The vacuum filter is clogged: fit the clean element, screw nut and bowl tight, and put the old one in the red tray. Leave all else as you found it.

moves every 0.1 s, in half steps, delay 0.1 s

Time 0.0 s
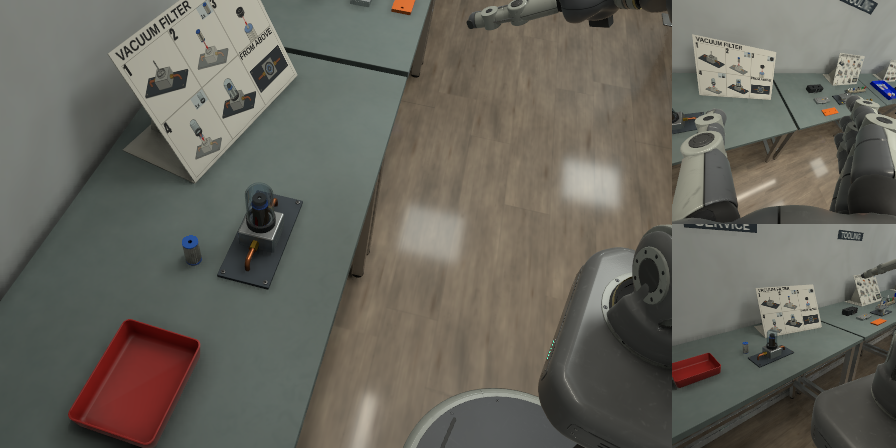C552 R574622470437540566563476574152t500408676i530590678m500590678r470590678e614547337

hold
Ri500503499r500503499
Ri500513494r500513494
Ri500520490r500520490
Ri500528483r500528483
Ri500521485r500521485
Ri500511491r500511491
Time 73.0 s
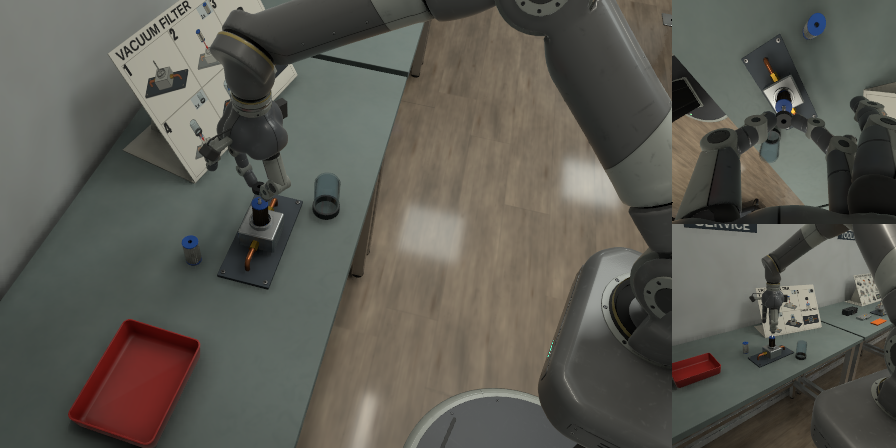C552 R473694425500600500433500574018t500478675i530595676m500519677r470600675e559582401

R525494489500516500500
R535506483500522500500
R545518477500528500500
R548528472500532500500
R547534469498536499500
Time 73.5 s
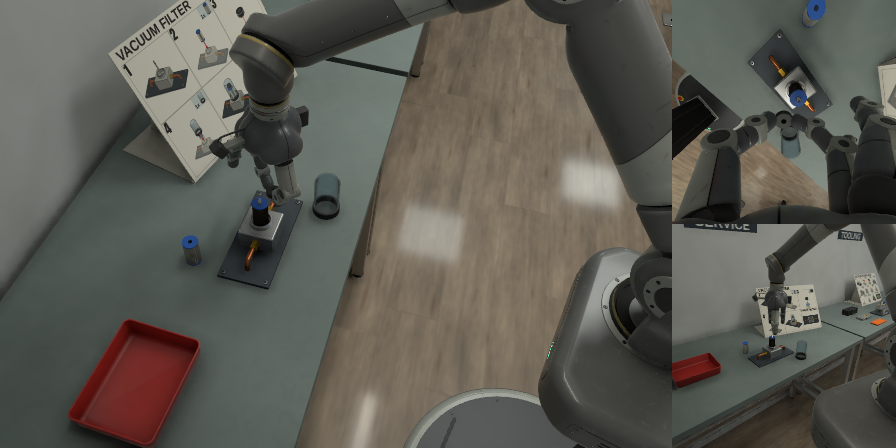C552 R481694422499600500450500586018t500478675i530595676m500519677r470600675e564576397

R539536462498536499500
R531538457500534500500
R518538451500534500500e494494483
R510536446500536500500e485500482
R501536445500536500500e478504478
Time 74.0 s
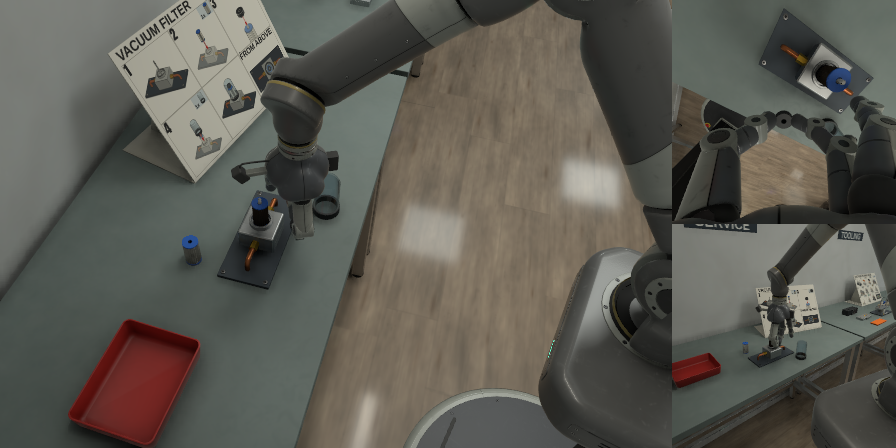C552 R490704411499600500481500598018t500478675i530595676m500519677r470600675e565572393

R495538447500534500500
R495546451500534500500
R496552461500534500500
R497554473500534500500
R497552480500532500500
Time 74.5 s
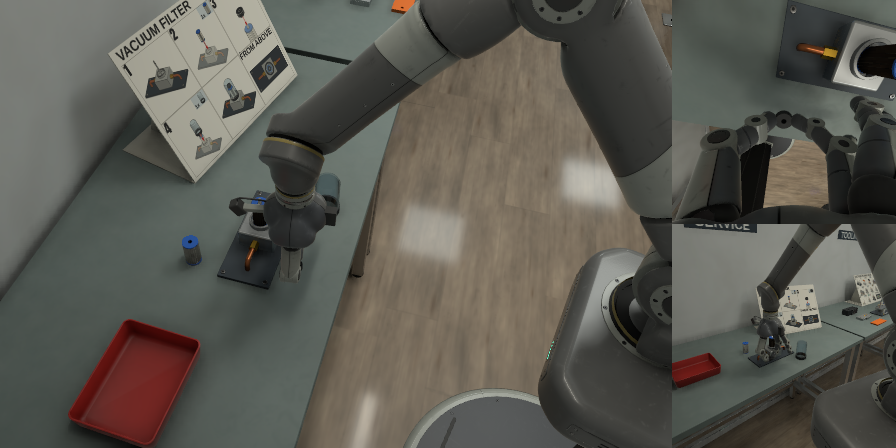C552 R490716398500600500515500599018t500478675i530595676m500519677r470600675e557575387

R499544490500524500500
R500536496500516500500
R500524500502508501500
R500516500
R501508498499500502500
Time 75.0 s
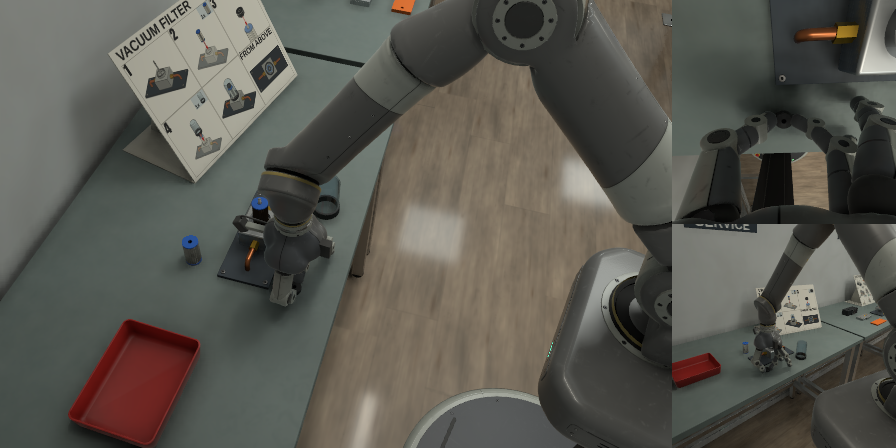C552 R489727395500600500535500594018t500478675i530595676m500519677r470600675e549580385

hold
R502500501500500500500
hold
Rt500509497m500486495
Rt500503499m500495498
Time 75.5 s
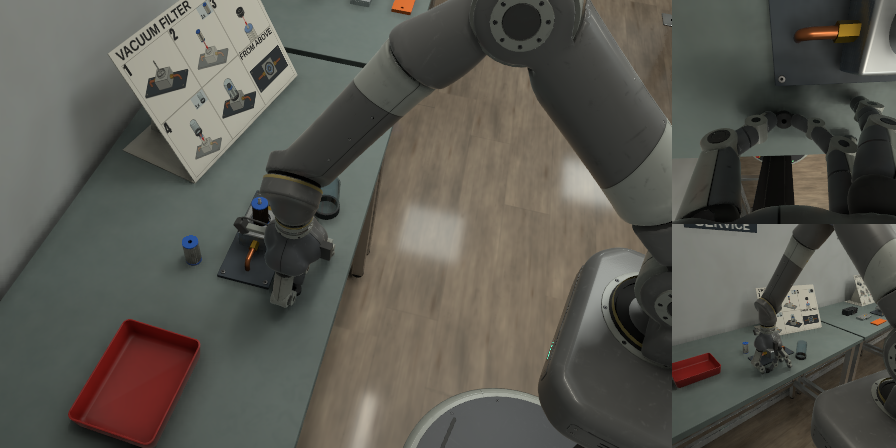C552 R489728395500600500535500594018t500478675i530595676m500519677r470599675e549581386

Rt500499500m500501500
Rt500498500m500502500
Rt500497500m500502500
Rt500496500m500503500
Rt500486500i500514493m500512500r500512492
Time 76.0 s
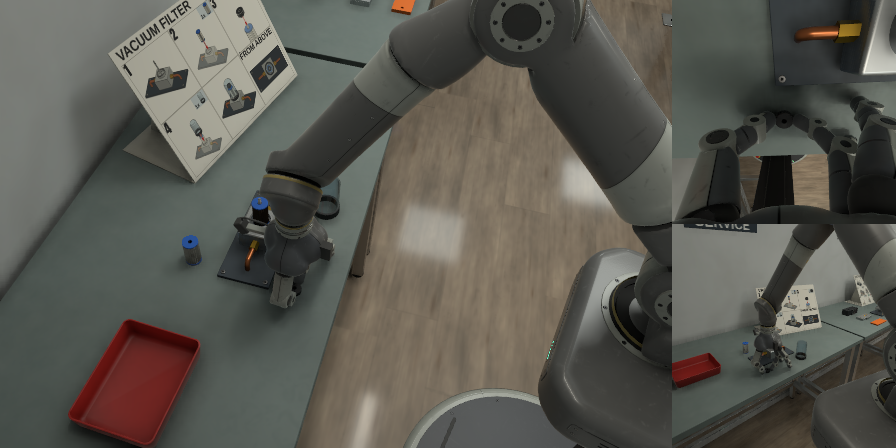C552 R489728395500600500535500594023t500476676i530595676m500522678r470600675e549581386

Rt500483500i500520489m500512500r500518488
Rt500483500i500520488r500519487
Rt500492500i500516489r500514490
Rt500499500i500511491m500502500r500508493
Rt500503500i500507494r500504496
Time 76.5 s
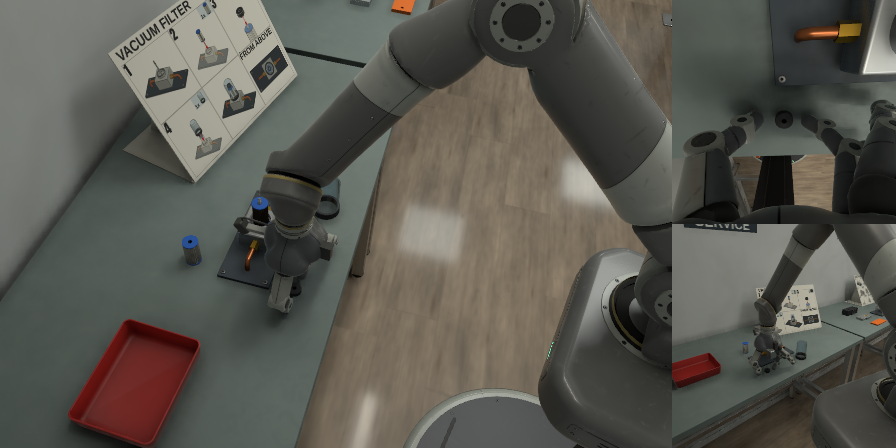C552 R489728395500600500535500594052t500459676i530617663m500534678r470620661e549581386

Rt500504500r500503497
hold
R500498500i500501499
R500496500
R500490500
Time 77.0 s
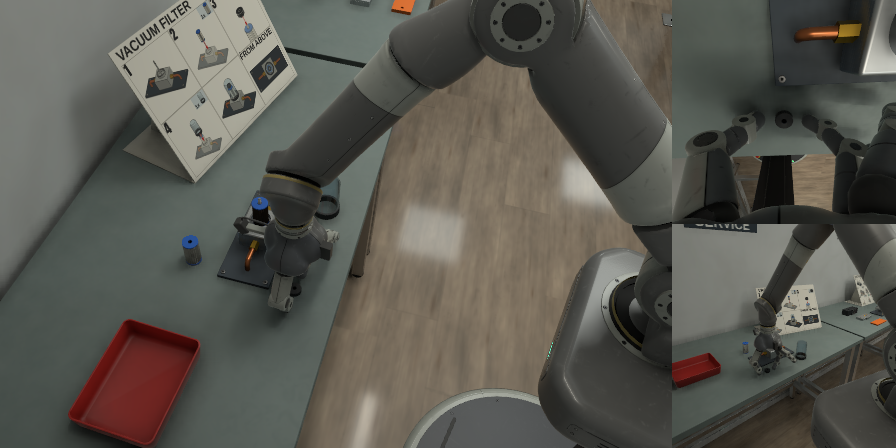C552 R489728395500600500535500594050t500462676i530624657m500535678r470624657e549581385

R500472500501500503500
R500450500502500508500
R502432505506500517500e553446484
R500424512510498526500e566436480
R496428523512496532500
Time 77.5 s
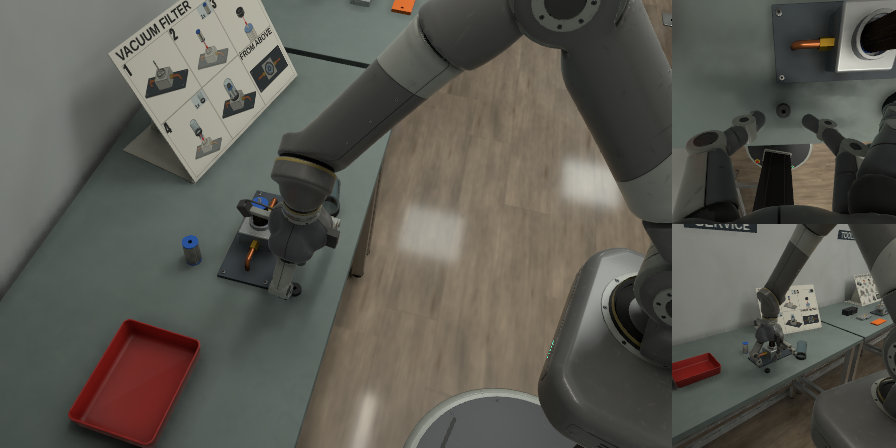C552 R489716396490599504535500594050t500462676i530624657m500535678r470624657e556573383

R491438532510498531500
R486450545509498530500
R484462557510498531500
R481476567512498532500
R479488571512496532500
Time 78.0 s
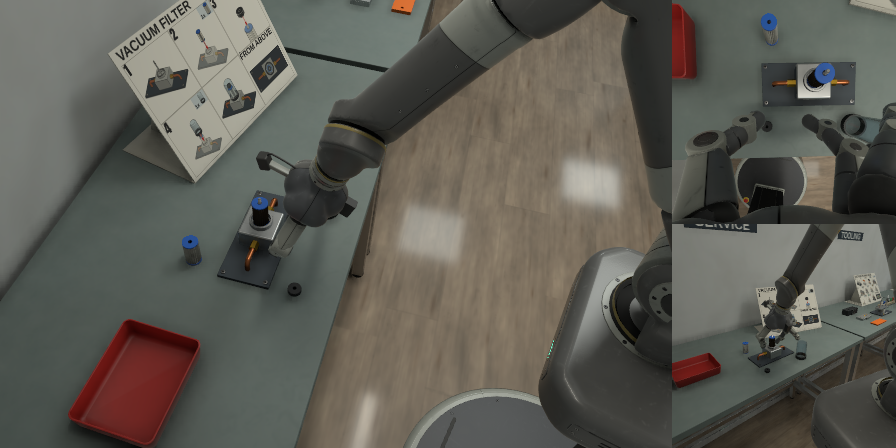C552 R485701408461591513532500595050t500462676i530624657m500535678r470624657e571562380

R479494566509498530500
R484494557508498527500
R489496540507498520500
R494498524505500512500
R495500513
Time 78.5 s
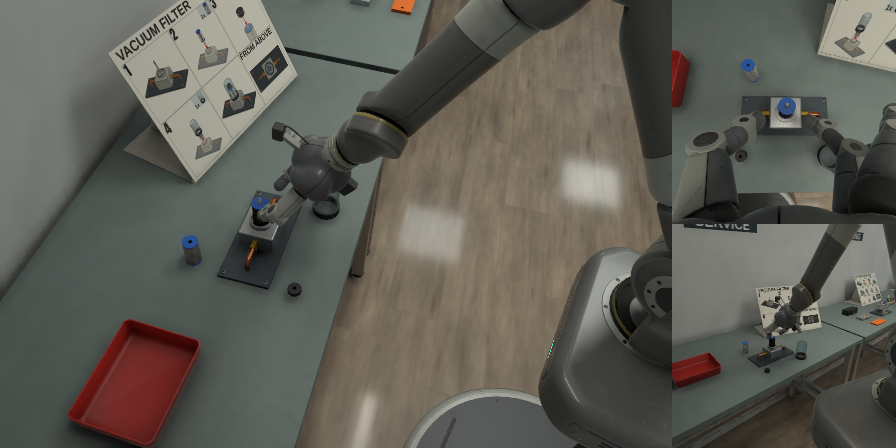C552 R480699422441579518530500595050t500462676i530624657m500535678r470624657e574564387

R497500505501500503500
R499500502
hold
hold
R492516502t500505500m500496500
R484530505
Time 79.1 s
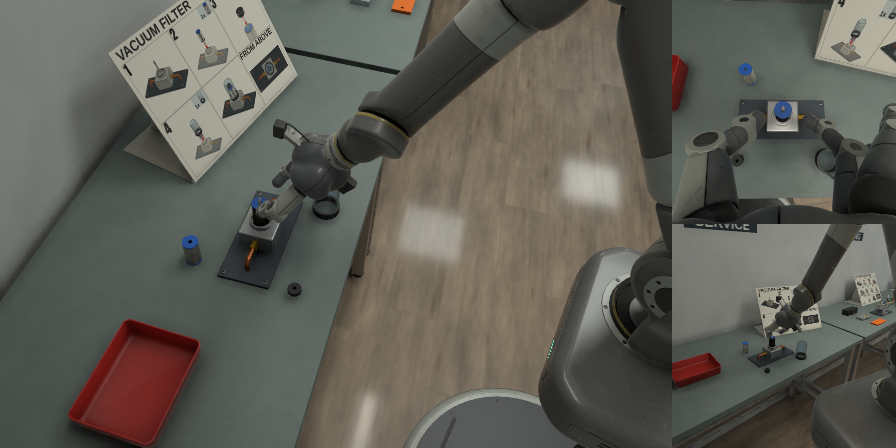C552 R480699424440578519530500595050t500462676i530624657m500535678r470624657e574565389

R480536507t500505500m500496500
R480532507t500505500m500496500
R485524506t500505500m500496500
R491516504t500505500m500496500
R496508500t500505500m500496500
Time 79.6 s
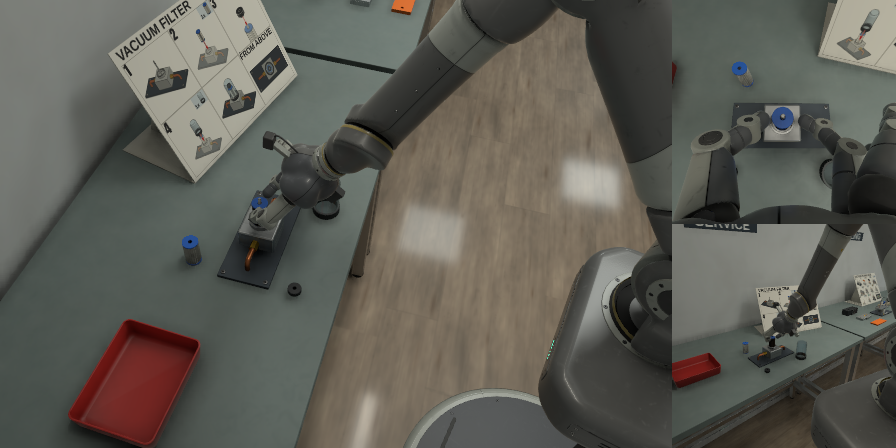C552 R475707425440578519530500595037t500469676i530624657m500529678r470624657e566570392

Rt500505500m500496500
Rt500505500m500496500
R502500501t500505500m500496500
Rt500499500m500496500
R502496501t500503499m500497499r500500501
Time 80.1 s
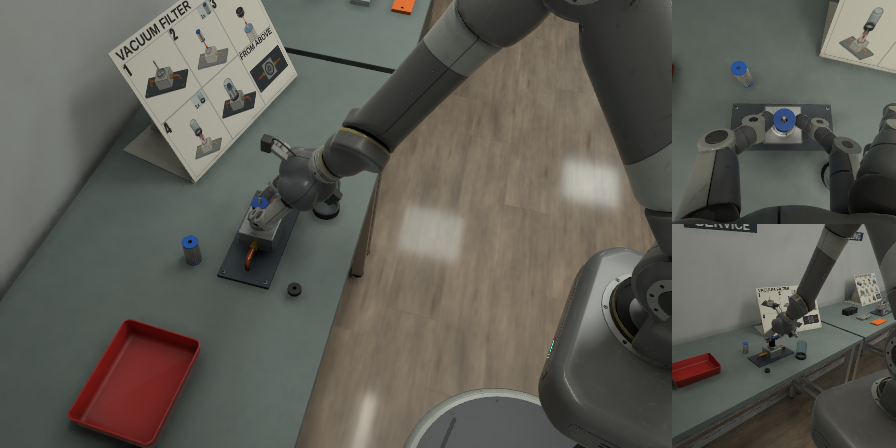C552 R474708425440578519530500595026t500475676i530624657m500524678r470624657e565571392

R501476503t500507498i500495505m500491497r500495504
R500454500t500513496i500493506m500485495r500493506
R500438500i500493506m500485494r500490508
R500432500t500513495i500492506m500484494r500493505
R500434500i500492506r500496503
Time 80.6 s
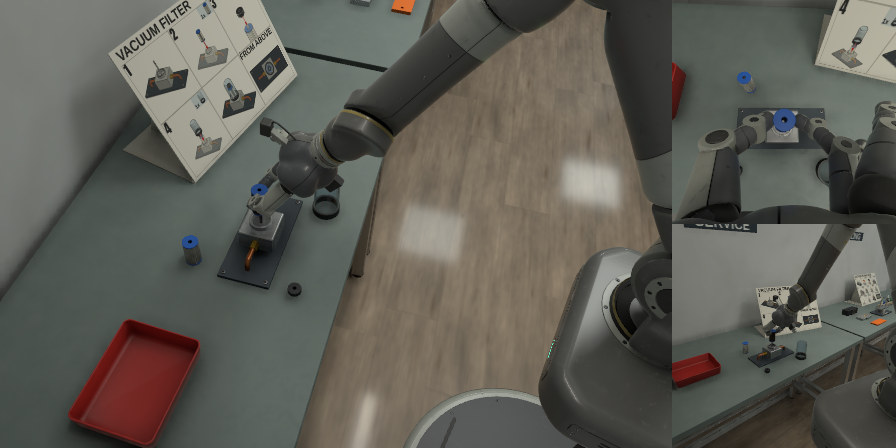C552 R474698425440578519530500595024t500476676i530618663m500522677r470612667e571567390

R497440494t500512496i500492506r500499501
R486458476500496500500i500492505m500483494r500501499
R472478455500494500500i500492505
R461498435500492500500
R452514418500490500500i500494504r500496502
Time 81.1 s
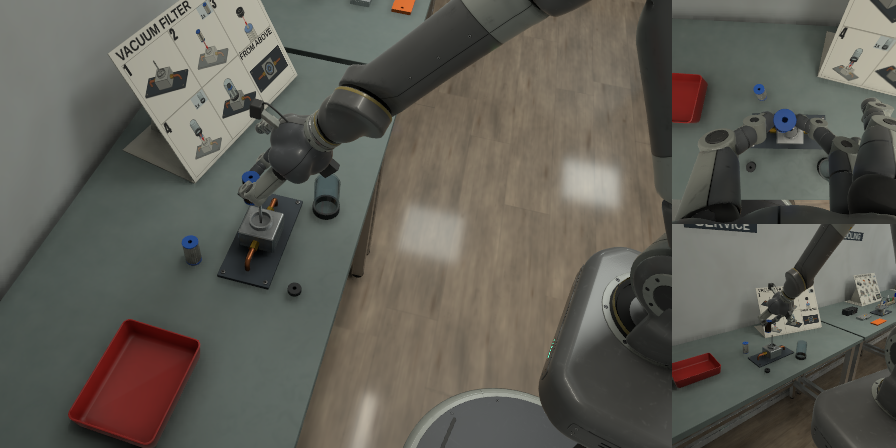C552 R470686418439578517527500596023t500476675i530606671m500523677r470608670e578561386

R448524412500490500500r500494503
R449526410500490500500
R449526410500490500500i500500499r500494503
R451526411500490500500i500502499r500494503
R448526412500490500500i500500499r500494503
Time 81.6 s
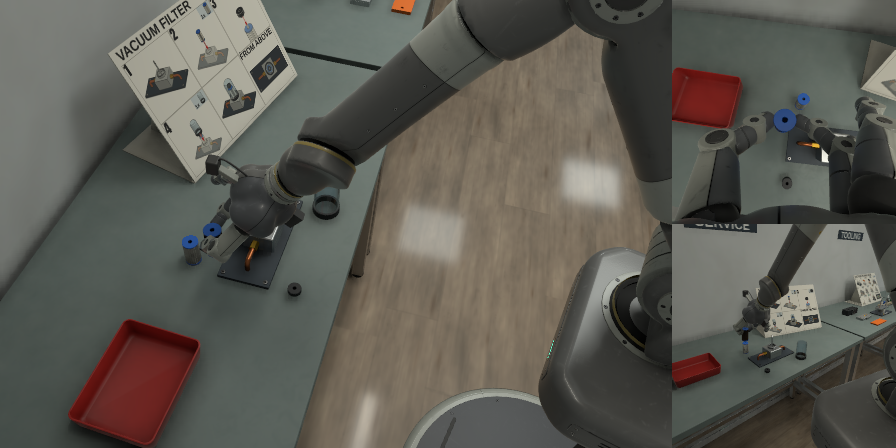C552 R456693394438578511518500598023t500476675i530601674m500523677r470601673e564564374

R450526413502490501500i500498501r500495502
R450526413502490501500i500498501
R449526410500490500500i500497501r500498501
R450526413500492500500
R451526415499492502500
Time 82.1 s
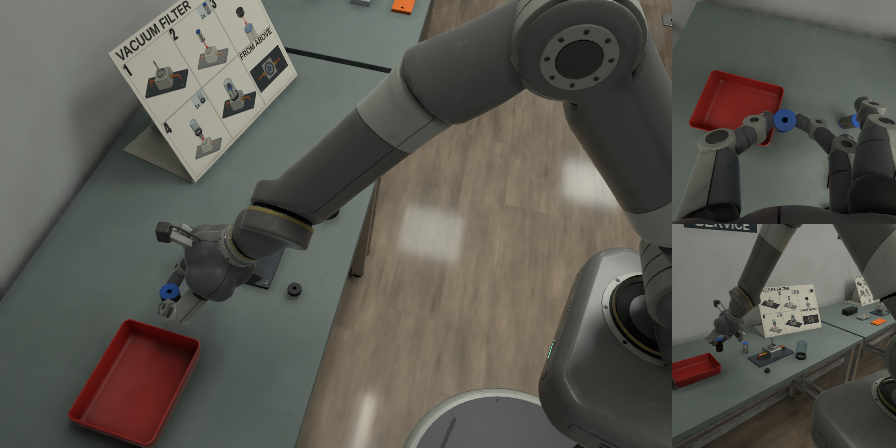C552 R442701369438578505508500600023t500476675i530598675m500523677r470595676e550570360

R455522420499492502500i500497501
R463520436502492501500
R473514453502494501500
R483508468500496500500
R492502486
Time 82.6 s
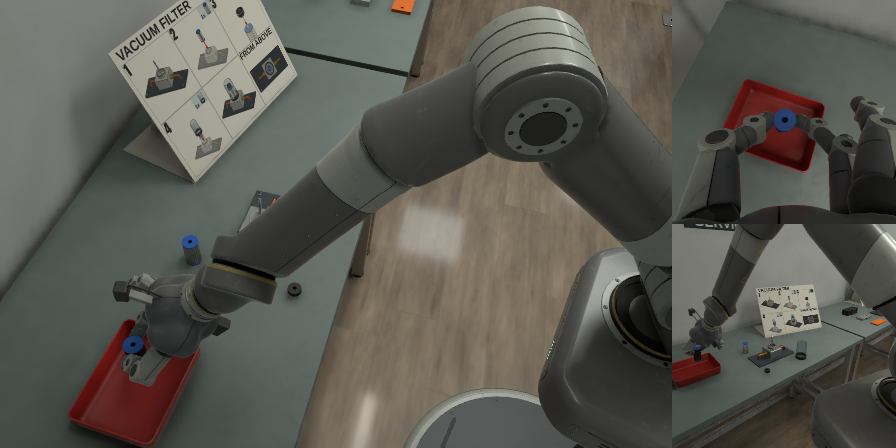C552 R432706352437578502502499600023t500476675i530595676m500523677r470595676e541578349

hold
R500500500499500502500
hold
hold
R505524507
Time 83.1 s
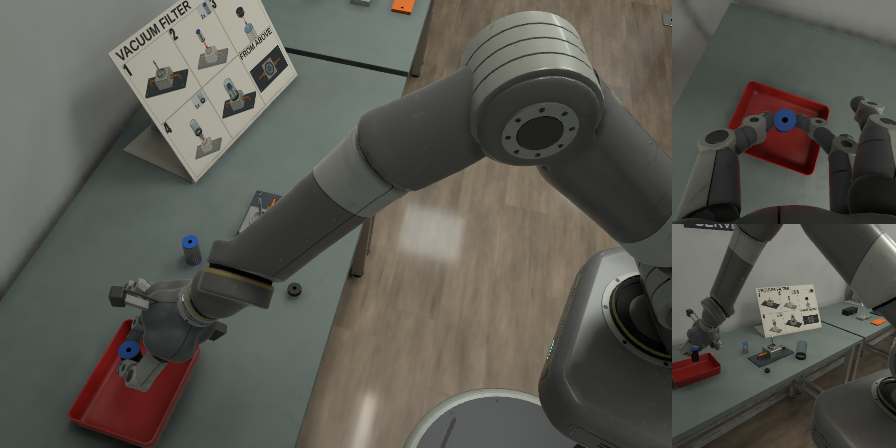C552 R431706350437578501501500600023t500476675i530595676m500523677r470595676e540578348

R508548511500502500500
R504558509
R501550503
R502536501
R502520501
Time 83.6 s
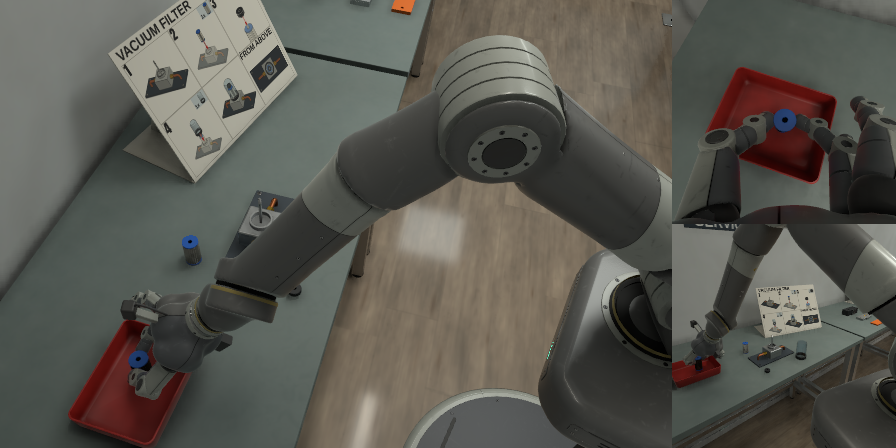C552 R432718352437578501502500600023t500476675i530595676m500523677r470595676e535585349

R500508500
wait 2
Rt500506498m500491497
Rt500501500m500499500
Rt500498500m500501500
Rt500497500m500502500
Rt500496500m500503500
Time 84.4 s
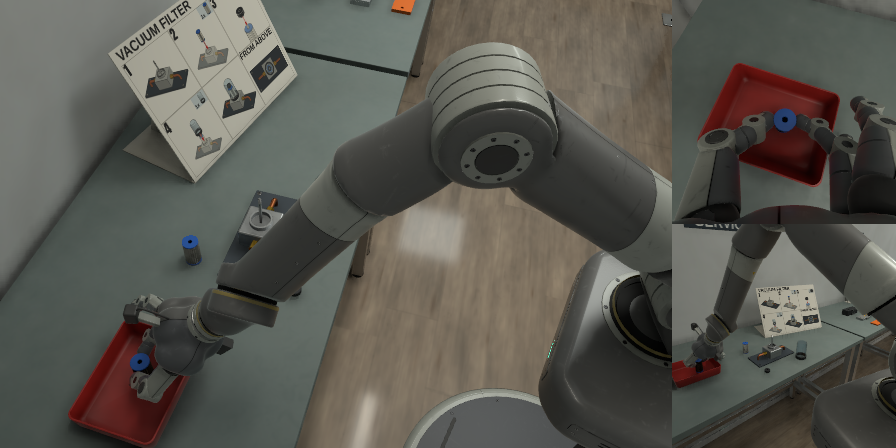C552 R432720352437577501502500600026t500475676i530595676m500524678r470595676e534586349

Rt500491500i500508496m500508500r500509496
Rt500488500i500517491m500511500r500517491
Ri500517490r500521487
Ri500516489r500518487
Ri500514490r500512491
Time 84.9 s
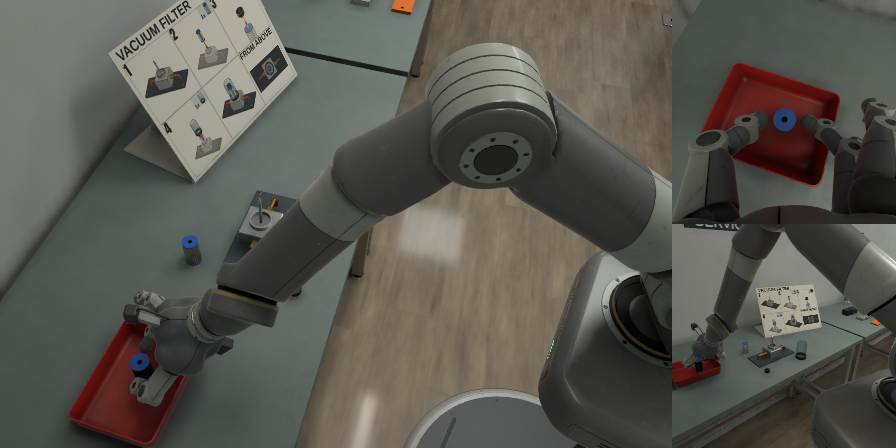C552 R432720352437578501502500600048t500464676i530609669m500535678r470610669e534586349

Rr500508493
Ri500506495r500505496
R500498500i500502498
R500496500i500502498
R500484500i500504496
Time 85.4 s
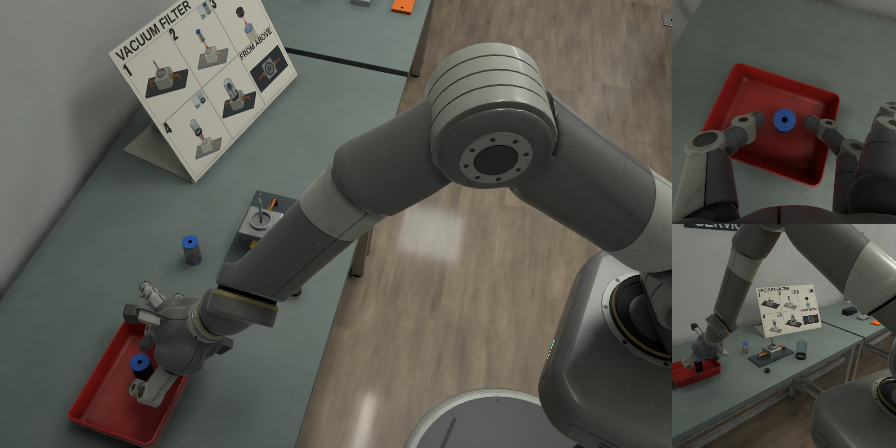C552 R432720352437578501502500600052t500461676i530622660m500537678r470625657e534586349

R502464501
R503448504
R502444508499502497500
R507454524498504495500i500503497
R513466551499506493500
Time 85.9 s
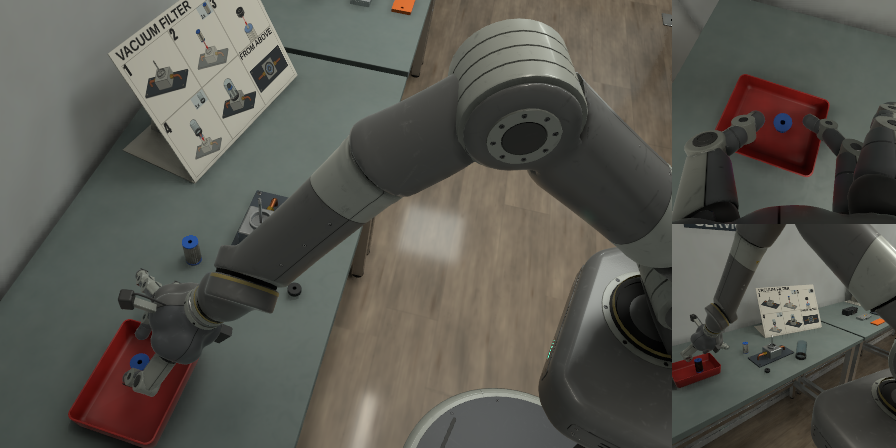C552 R433710353437578502503500600052t500461676i530622659m500537678r470625657e539580349

R517478576500508491500i500503497
R521488590499510490500i500505496
R523496595499510490500
R523498595498510492500i500503497
R523498595498510492500
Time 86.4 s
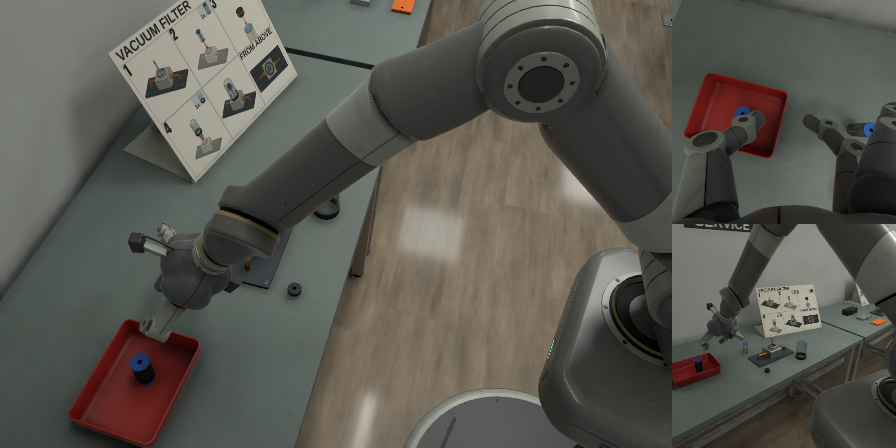C552 R438705373444582506511500599052t500461676i530624657m500537678r470625657e544576361

R523500595499510490500
R524502596499510490500
R523504595499510490500e513510555
R522508588499510490500
R518518574498508492500
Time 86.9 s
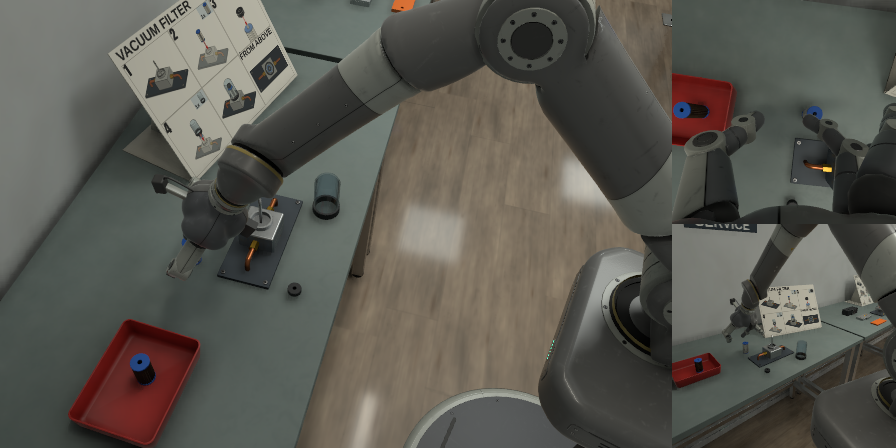C552 R444705399452587510520500598052t500461676i530625657m500537678r470625657e548577376

R511522550498506495500
R506524526500504496500
R502518508
R500510500
R499504502500502500500
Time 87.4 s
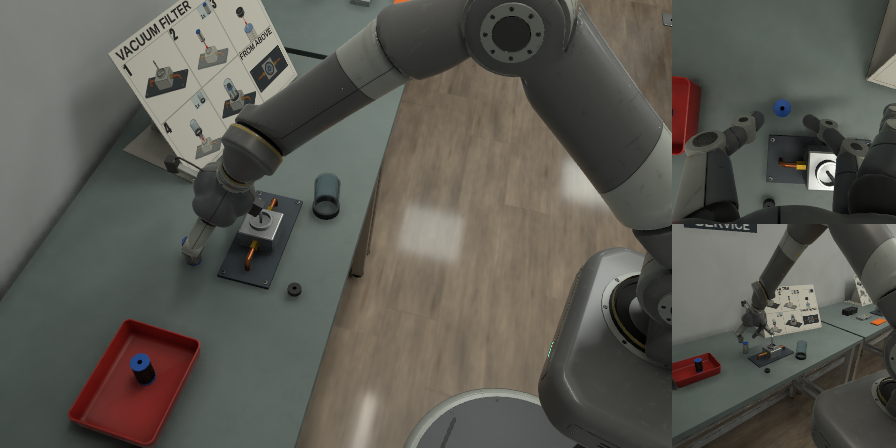C552 R447710411457590511525500597052t500461676i530625657m500537678r470625657e547582383

R501500503
hold
hold
hold
R493516501t500505500m500495500
R487530502
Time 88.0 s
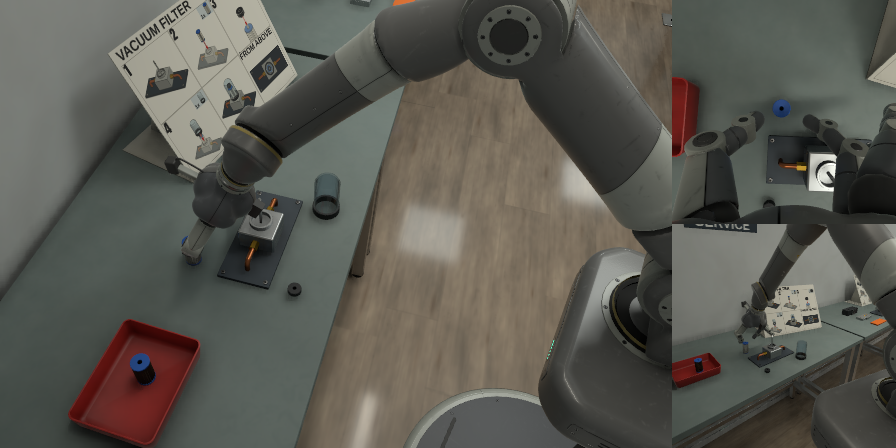C552 R447711411457590511526500597052t500461676i530625657m500537678r470625657e546582382

R485538503t500505500
R485536503502500501500t500505500m500496500
R488528500t500505500m500496500
R491516500t500505500m500496500
R496508503t500505500m500496500
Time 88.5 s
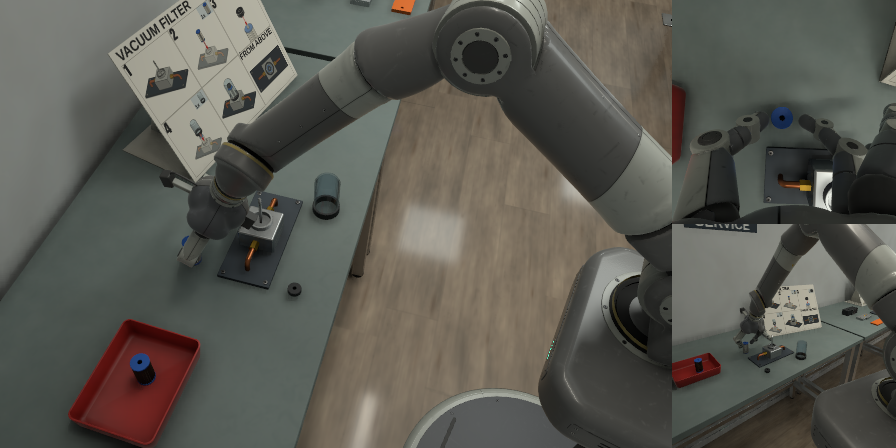C552 R443720412457590512526500597039t500468676i530625657m500530678r470625657e541589383

Rt500505500m500496500
Rt500505500m500496500
Rt500505500m500496500
Rt500505500m500496500
R500498500t500501499m500497499
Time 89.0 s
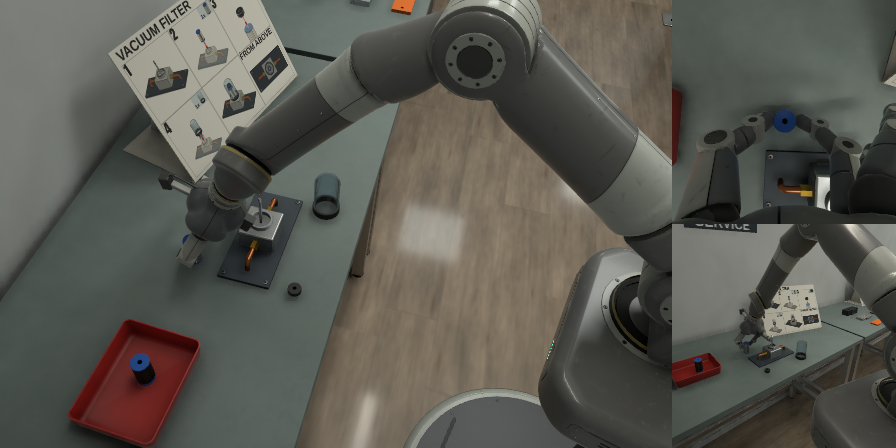C552 R443721412457589512526500597027t500475676i530625657m500525678r470625657e540590383

R501486498t500506498i500495504m500490497r500497502
R504470500t500511496i500493506m500482493r500493506
R518446508500502500500t500513496i500493506m500481493r500493506
R537430516500504500500t500514495i500492506m500481493r500492506
R552422522500506500500i500492506r500492506
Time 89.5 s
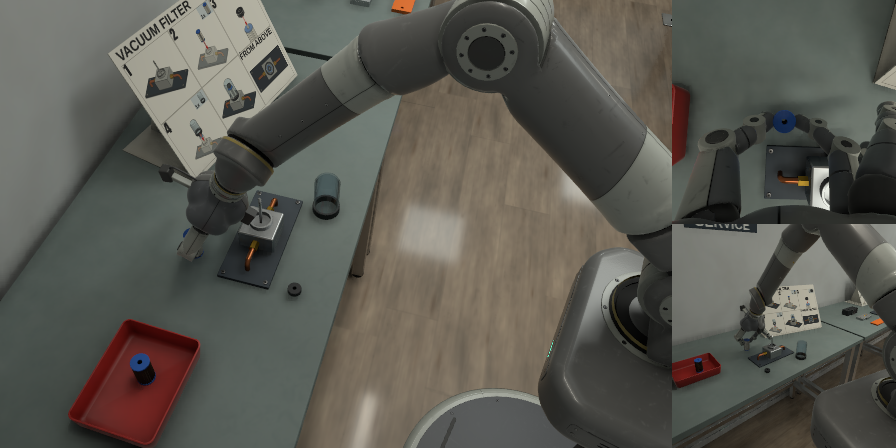C552 R444714413457589512527500596022t500476676i530619662m500522677r470619662e543585382

R562426525498506499500i500492506r500492506
R567430528498504499500i500492505r500492505
R569432529498504499500i500492505r500492505
R567438528499506497500i500492505r500495503
R562446525i500492505r500494503
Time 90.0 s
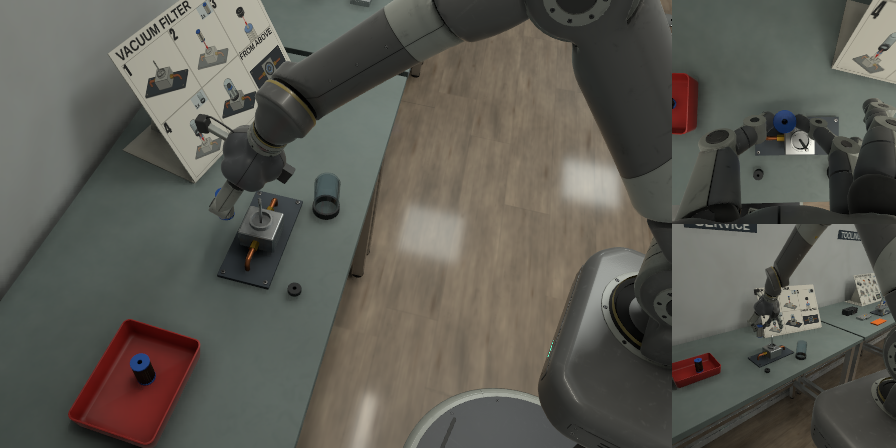C552 R461694420457589514531500595022t500477675i530607670m500522677r470606671e561569382

R550464521500504500500
R539482520
R524502511r500496502
R510516506r500496502
R503516502499502497500
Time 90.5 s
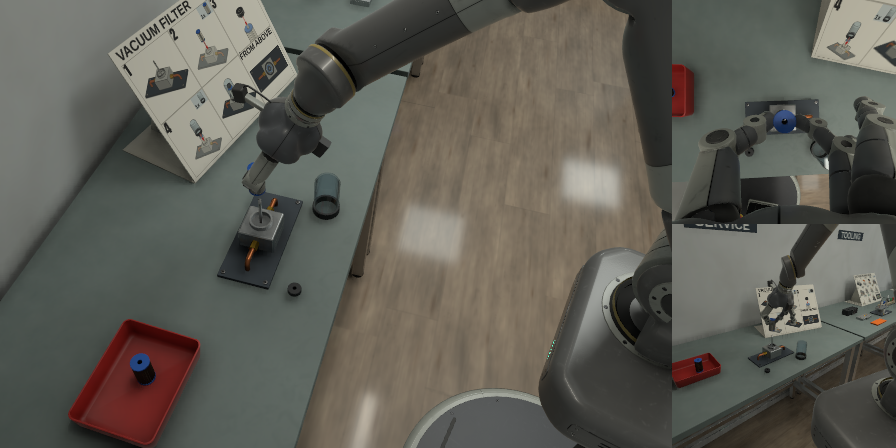C552 R473686425457589516534500594022t500477675i530599675m500522677r470600674e572562381

hold
Rr500498501
hold
hold
hold
R499506497
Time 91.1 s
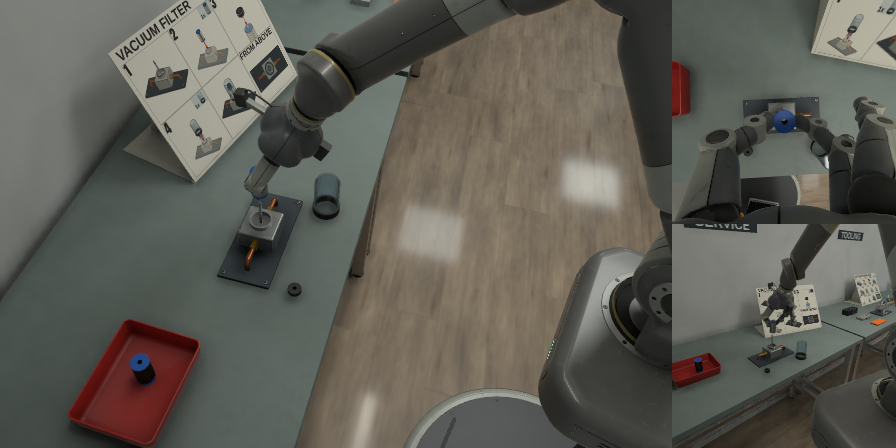C552 R474688425459590516535500594022t500477675i530599675m500522677r470596676e571563381

R499514497
R499516497
R498512499
R500508500
R500506500
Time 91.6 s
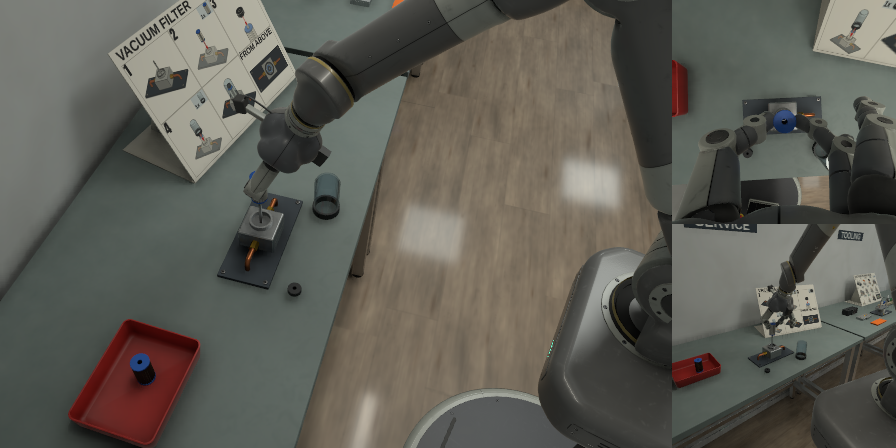C552 R474691425459590516535500594022t500477675i530599675m500522677r470596676e569564382

R500506500
R500504500
R500502500
hold
hold
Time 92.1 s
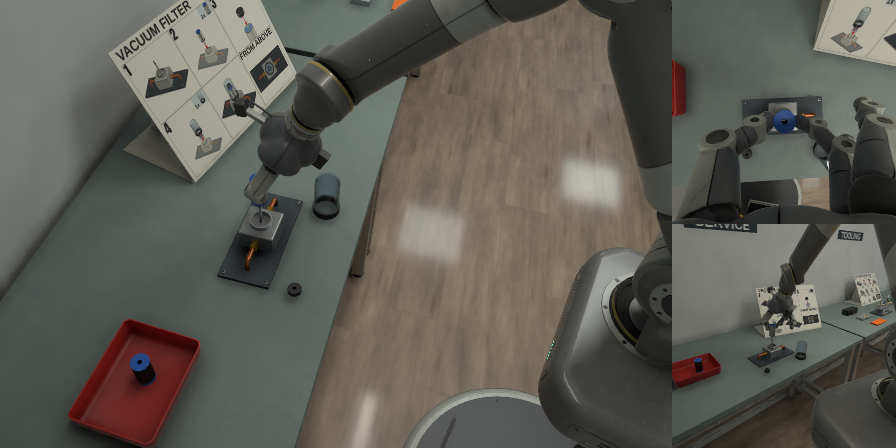C552 R474692425459590516535500594022t500477675i530599675m500522677r470596676e568564382

R500518500t500512496m500483495r500499500
R500536500t500510497m500486496
R500546500t500509497m500487496
R500544500t500508497m500488496
R503542499m500489496
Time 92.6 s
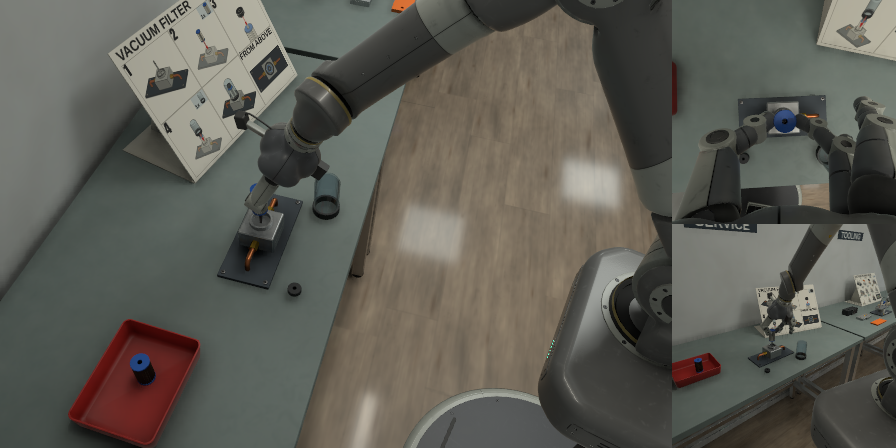C552 R474700425459590515535500594022t500477675i530599675m500523678r470594676e565567384

R502538501t500507498m500489497
R500530500m500490497
R500520500
R501508498
Rt500507498
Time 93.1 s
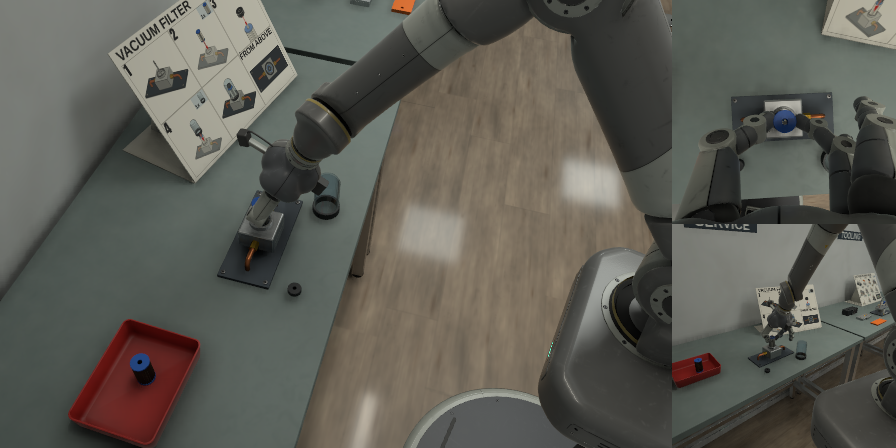C552 R474708425459590516535500594023t500477676i530599675m500523678r470595676e561571387

R500502500
Rm500491497
Rt500505498m500493498
Rt500502500m500498500
R500500500t500499500m500501500
Rt500498500m500502500
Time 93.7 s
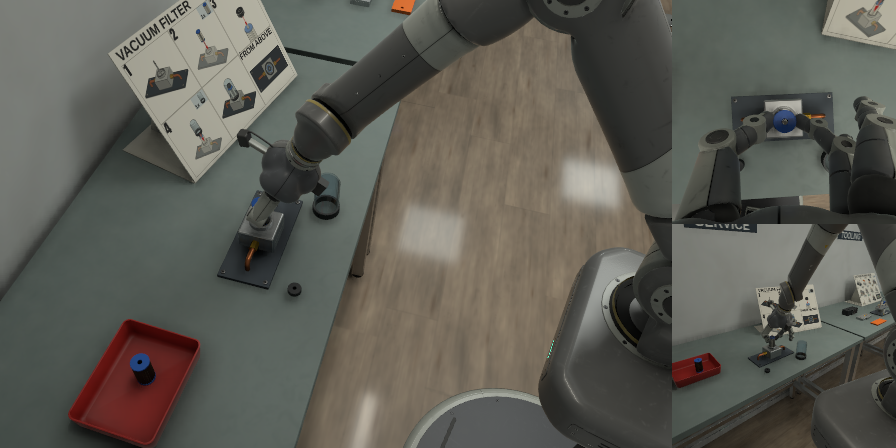C552 R474708425459590516535500594024t500476676i530599675m500523678r470595676e561571387

Rt500497500m500503500
Rt500496500m500504500
Rt500490500i500512492m500509500r500515492
Ri500515491r500517491
Rt500493500i500516489r500517490
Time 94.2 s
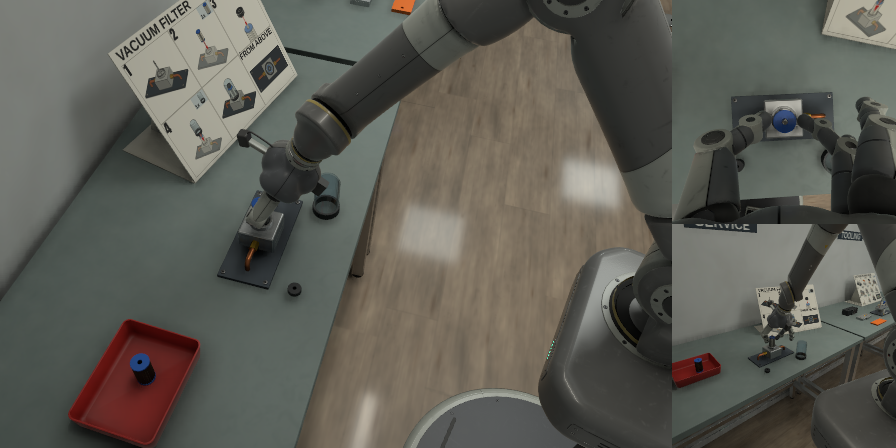C552 R474708425459590516535500594038t500469676i530604672m500531678r470602673e561571387

Ri500515489r500516489
Ri500511491r500513490
Rr500509492
R500494500i500503497
R500474500i500502498r500505496
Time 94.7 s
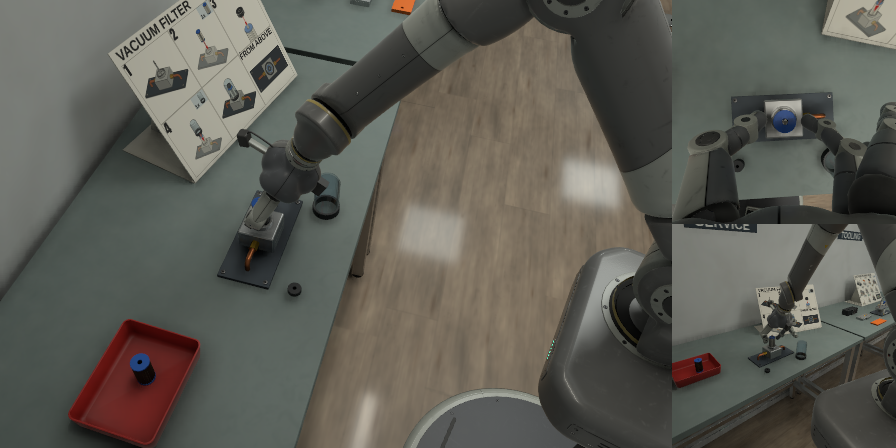C552 R474708425459590516535500594046t500464676i530623658m500534678r470620661e561571387

R501452498r500505496e529476493
R502442497499500497500e531474490
R507450492498500495500e521478482
R513478473495500488500e506484476
R522504453494500483500e494492474
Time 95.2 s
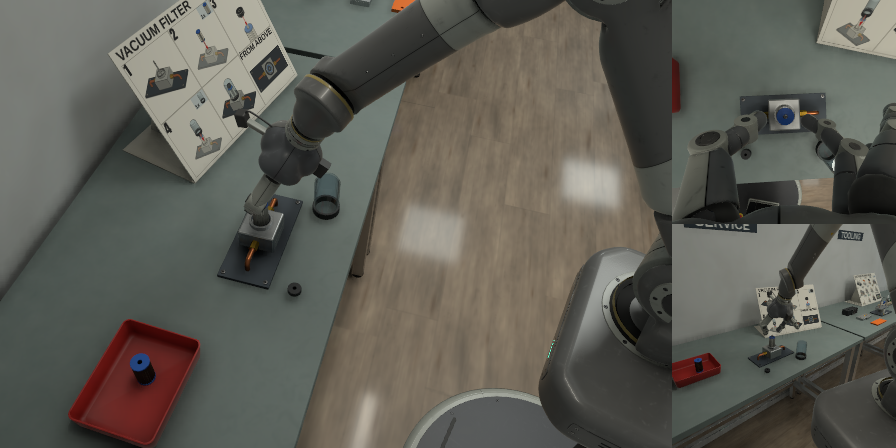C552 R475696423461591515535500594047t500464676i530624657m500534678r470624657e567566384

R531530437491500479500e481500473
R538548427490500474500e469510474
R539558421489500471500e460518478
R537560425490500469500e456524485
R531560437490500472500e454530493
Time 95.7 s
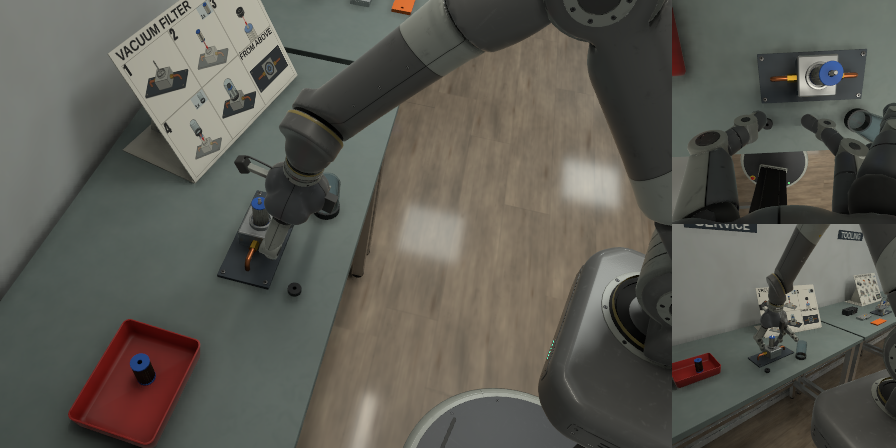C552 R485707404483598506535500594047t500464676i530625657m500534678r470625657e561567377

R524558454490500476500e455534498
R514548471494500483500
R505532487496500491500
R503516495497500494500
R503506499
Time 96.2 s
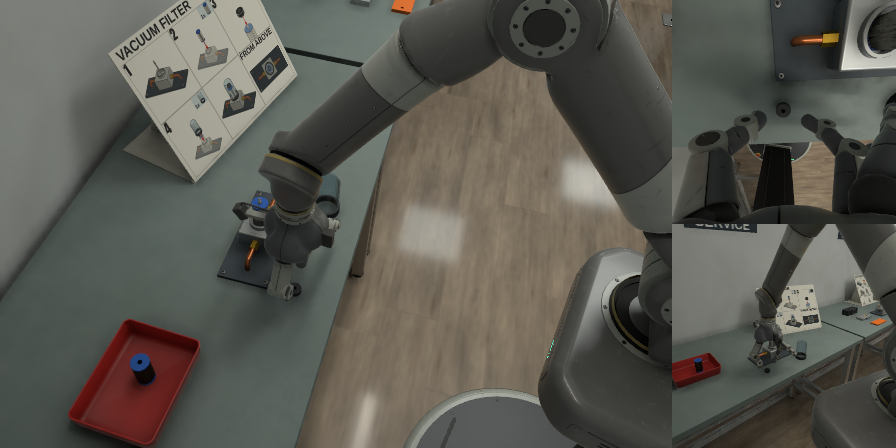C552 R489720395499600501536500593047t500464676i530625657m500534678r470624657e551574376

R500502500
hold
hold
R500512500t500505500m500496500
R500524500m500495500
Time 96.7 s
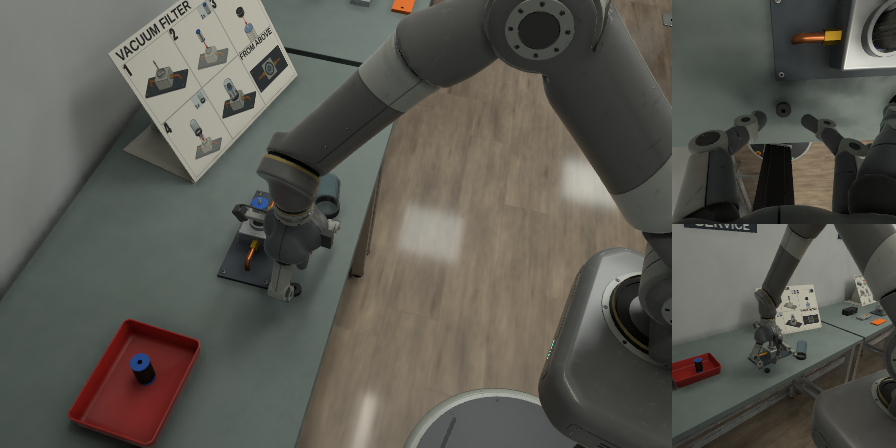C552 R489721395500600500535500594046t500464676i530625657m500534678r470625657e550575376

R500530500t500505500
R499530502t500505500m500495500
R499522502t500505500m500495500
R500514500t500505500
R500506500t500505500m500495500
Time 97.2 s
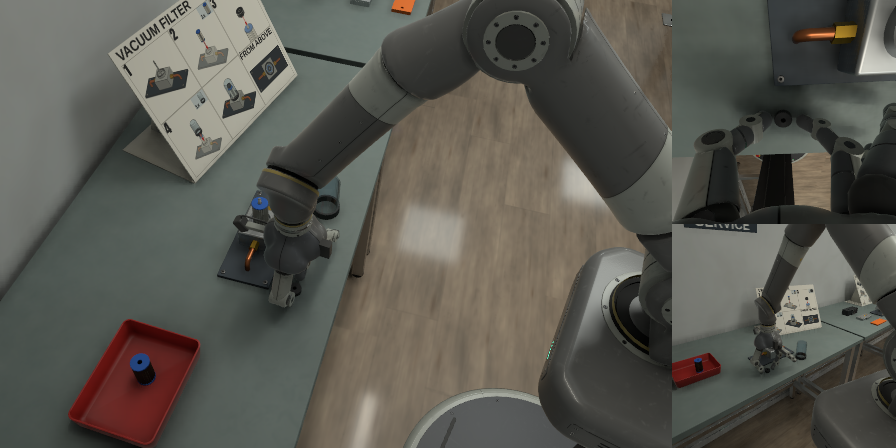C552 R489728395500600500535500594031t500472676i530625657m500526678r470625657e546579378

Rt500505500m500496500
Rt500505500m500496500
Rt500505500m500496500
Rt500505500m500495500
Rt500502499i500500501m500497499
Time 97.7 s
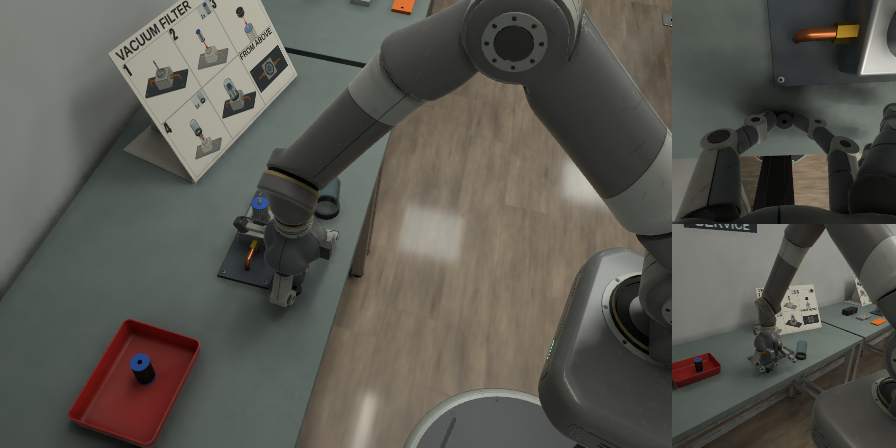C552 R489728395500600500535500594021t500478676i530625657m500522678r470625657e546580378

R502490501500498500500t500505498i500495504m500491497r500497502
R502476501500492500500t500508496i500493506m500486494r500493506
R502460501500482500500t500509496i500490509m500486494r500493506
R503450499500472500500t500510497i500493505m500485495r500492506
R504444500500464500500i500495504r500492506
